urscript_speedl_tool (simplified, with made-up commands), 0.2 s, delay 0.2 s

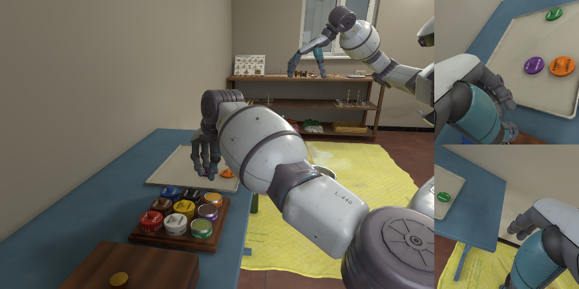R 397 148 1272, 0 100 0, -91 0 41, 119, tips 21 -14 152, 30 130 154, 6 130 155. L -36 368 754, 0 100 0, 55 0 -84, 19, tips 21 -38 154, 34 -77 154, 9 -78 154. Base. Camera 1265, -1 35 94, 100 2 0

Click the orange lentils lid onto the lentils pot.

right: speedl(in_tool([0.000, 0.000, 0.000, 0.00, 0.00, 0.00]), a=5)
right: rq_move(0)
right: set_thumb([0.000, 0.000, 0.000])
right: set_index([0.000, 0.000, 0.000])
right: set_middle([0.000, 0.000, 0.000])
left: speedl(in_tool([0.197, -0.130, 0.009, 0.00, 0.00, 0.00]), a=5)
left: rq_move(215)
left: set_thumb([0.000, 0.000, 0.000])
left: set_index([0.000, 0.000, 0.000])
left: set_middle([0.000, 0.000, 0.000])
set_base([0.000, 0.000, 0.00])
